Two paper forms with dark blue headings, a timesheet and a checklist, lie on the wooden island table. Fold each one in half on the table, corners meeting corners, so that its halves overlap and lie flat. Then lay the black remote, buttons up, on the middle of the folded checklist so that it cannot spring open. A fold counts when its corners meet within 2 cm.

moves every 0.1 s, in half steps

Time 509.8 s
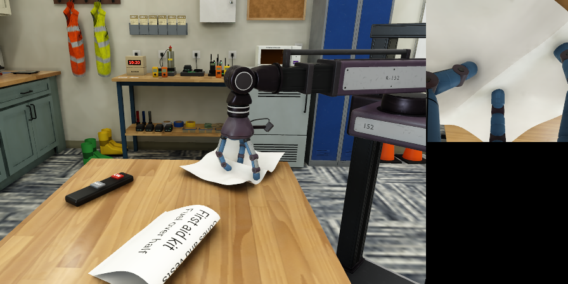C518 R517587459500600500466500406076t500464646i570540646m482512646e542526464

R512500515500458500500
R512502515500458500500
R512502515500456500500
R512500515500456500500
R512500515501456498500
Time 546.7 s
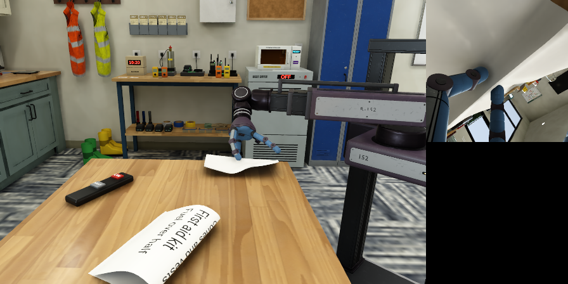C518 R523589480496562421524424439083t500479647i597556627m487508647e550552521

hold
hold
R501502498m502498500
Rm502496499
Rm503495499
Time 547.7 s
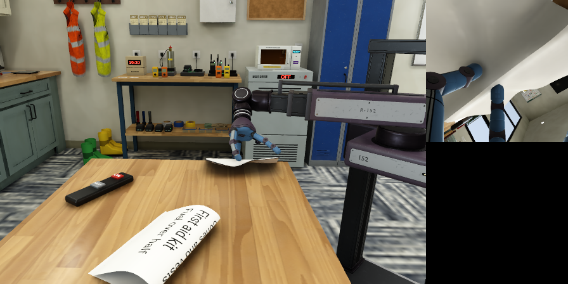C518 R523590480495561421525424440091t500466648i597556627m488508647e550552521

Rt500477500m507488493
Rt500476498m507488493
Rt500477497
Rm507488493
Rt500491499m507488494
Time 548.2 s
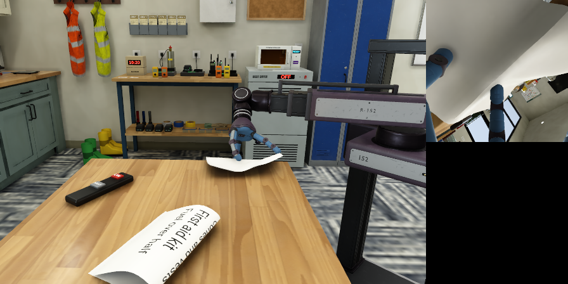C518 R523590479495561421525424440113t500431647i597556627m488507646e550552521

Rm507488495
Rm507488496
Rt500501500m506489497
Rt500502500m506489497
Rm505489497
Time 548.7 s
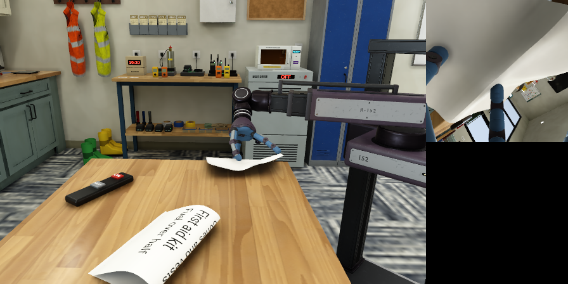C518 R523590480495561421525424440115t500428647i597556627m489507647e550552521

Rm505489496
hold
Rm504490495
R498504495m502491495
R499504488m501491496
R498504483m501492496
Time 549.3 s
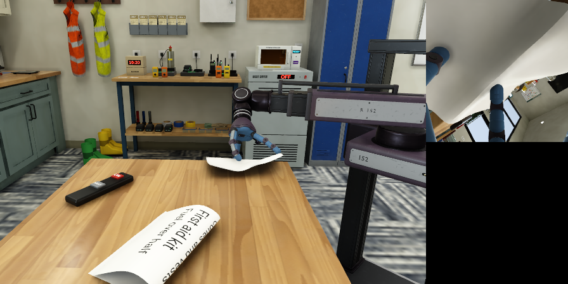C518 R523590479495561421525424440114t500429647i597556627m489506645e550552521

R500504479m500492498
R499504477m500494500
R499504477m500495502
R500504475m502494501
R498504474m503494501
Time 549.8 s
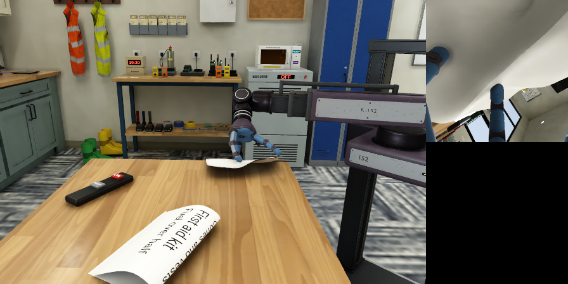C518 R523590476495561421525424440113t500429647i597556627m491506645e550552518

R499504477
R499504484m500493501
Rm496493502
Rm492493502
Rm490492502
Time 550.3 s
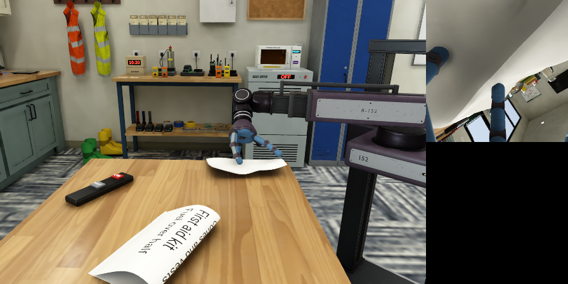C518 R523590473495561421525424440115t500429647i597556627m489508648e550552516

Rm490491500
hold
Rm492491498
R496498498m495491497
R496486498m499491496e496484498
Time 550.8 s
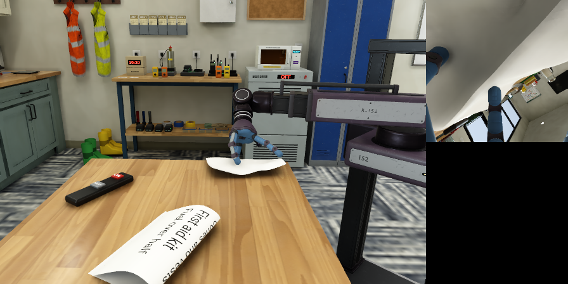C518 R523590473496561421525424440118t500429647i597556627m482505646e550552515

R496474498m505492497e498472499
R498468499m511498498e498466499
R500474500m506505501e500476500
Rm502507502
hold
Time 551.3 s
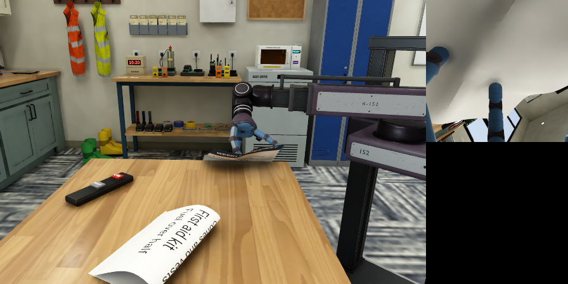C518 R523585473496561421524424439114t500429647i597556627m490504645e550547515

hold
hold
R500504500502500501500m499501501
R499516502510500503500
R499528502517498507500
R499524502517498507500
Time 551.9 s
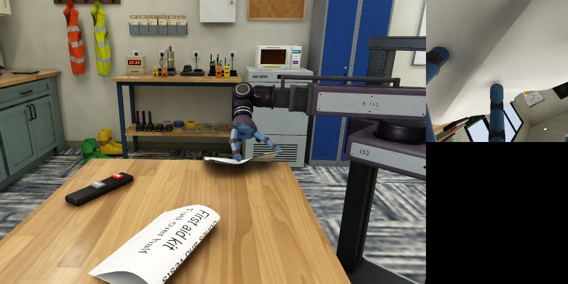C518 R523588473495566425526429435115t500429647i597556627m488507647e550547514

R500514500
hold
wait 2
R500498500
R500490500e502492501
R500478500e502480501
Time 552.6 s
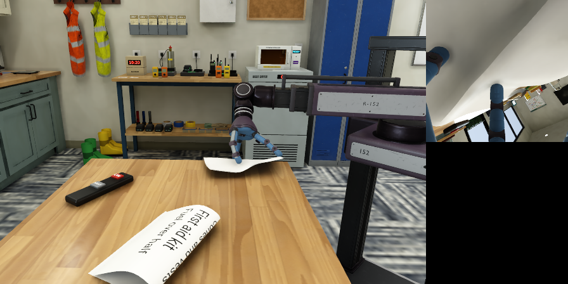C518 R523588473494568427527431433115t500429647i597556627m488507647e551547513

R500472500e500472500
R500478500e500478500
hold
hold
hold
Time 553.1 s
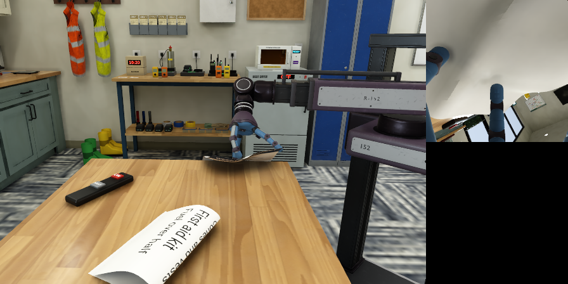C518 R523585473494568427527431433115t500429647i597556627m488507647e551543513

hold
R502516496510502498500
R504528493519502499500
R504526493
R502514496509500500500
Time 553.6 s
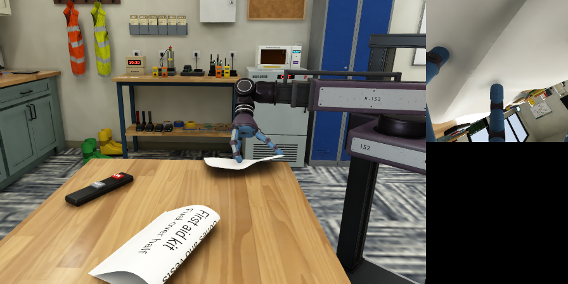C518 R523588472494574433526436428115t500429647i597556627m488507647e551543509

hold
hold
hold
hold
R500494500e498494499
R500484500e498482499
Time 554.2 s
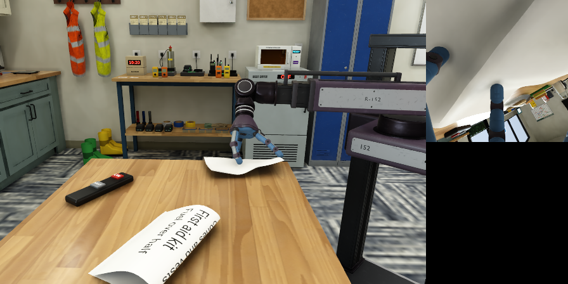C518 R523588472494574433526437427115t500429647i597556627m488507647e551543509

R500472500e498470499
R500468500e498468499
Re498478499
hold
hold
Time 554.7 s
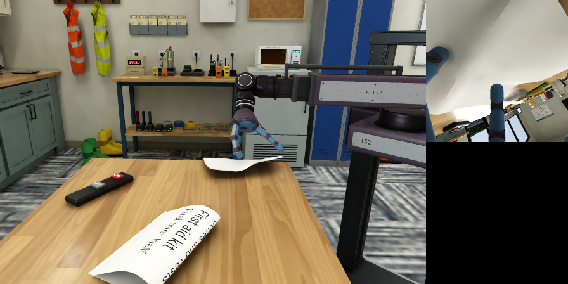C518 R523584473494575434526437427115t500429647i597556627m488507647e551538509

hold
hold
R499514497512500499500
R498528495523500499500
R498526495522498498500
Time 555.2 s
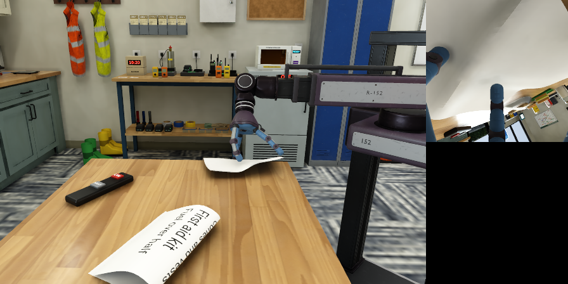C518 R523587472495580440526443422115t500429647i597556627m488507647e551538507

hold
hold
hold
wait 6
R500492500e501492498
R500482500e501480498
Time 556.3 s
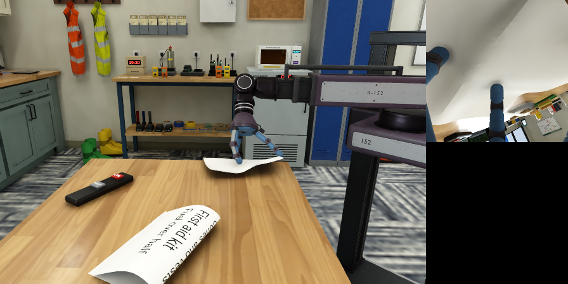C518 R523588472496581442526445421115t500429647i597556627m488507647e551538505

R500474500e501472498
R500478500e501478498
hold
hold
hold
hold
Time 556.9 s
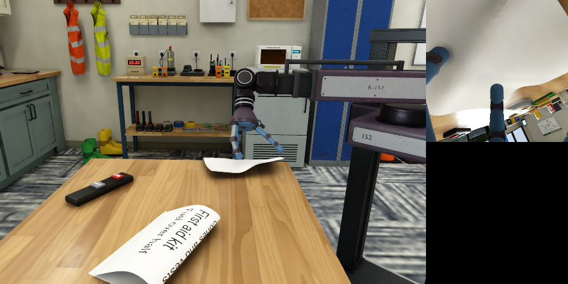C518 R523584472496581442526445421115t500429647i597556627m488507647e551534504

R500514500513502500500
R501526503523502499500
R502524501523502499500
hold
hold
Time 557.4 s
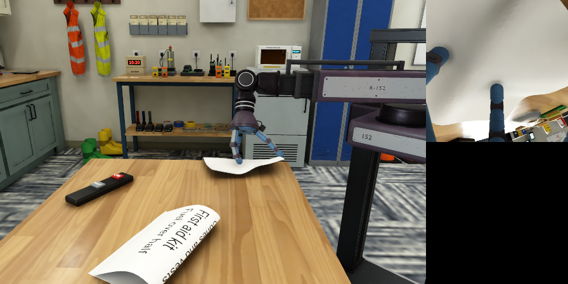C518 R523588473496587452525454415115t500429647i597556627m488507647e551534500

hold
hold
R500498500
R500492500e500492500
R500482500e500482500
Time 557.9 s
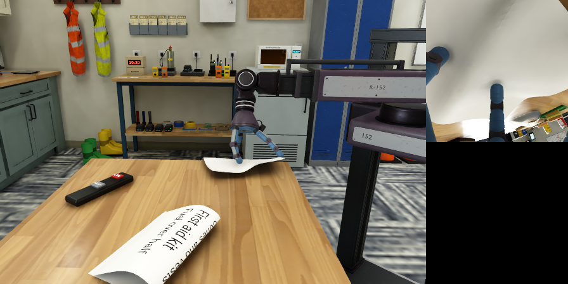C518 R523587473496588452525454415115t500429647i597556627m488507647e551534500

R500478500e500480500
hold
hold
hold
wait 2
R500510500512498499500
